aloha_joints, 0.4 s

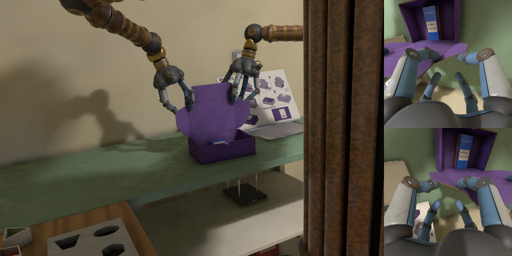R joints 33 70 -82 84 84 -81 -2, 759 -53 1051, -2 34 -94, 65 72 25, 64, tips 0 -42 179, 44 -2 180, 0 42 179, -42 0 179. L joints 43 93 -110 87 112 -58 -14, 755 197 1050, -1 -34 -94, -67 70 -25, 64, tips 0 42 179, 44 2 179, 0 -42 179, -42 0 178. Torso joints 466. Base. Camera -524 498 1299, 94 -25 -25, -28 -96 -9
[0.758, 1.631, -1.919, 1.511, 1.961, -1.015, -0.247, 0.33, 0.000, 0.042, 0.179, 0.044, 0.002, 0.179, 0.000, -0.042, 0.179, -0.042, 0.000, 0.178, 0.572, 1.229, -1.438, 1.466, 1.458, -1.409, -0.026, 0.33, 0.000, -0.042, 0.179, 0.044, -0.002, 0.180, 0.000, 0.042, 0.179, -0.042, 0.000, 0.179, 0.466, 0.000, 0.000, 0.000]

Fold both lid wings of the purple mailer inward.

[0.762, 1.661, -1.956, 1.538, 1.991, -0.981, 0.053, 0.33, 0.000, 0.042, 0.179, 0.041, -0.001, 0.178, 0.000, -0.042, 0.179, -0.042, 0.000, 0.178, 0.585, 1.210, -1.429, 1.491, 1.442, -1.425, 0.277, 0.33, 0.000, -0.042, 0.179, 0.041, 0.000, 0.179, 0.000, 0.042, 0.179, -0.042, 0.000, 0.179, 0.465, 0.000, 0.000, 0.000]
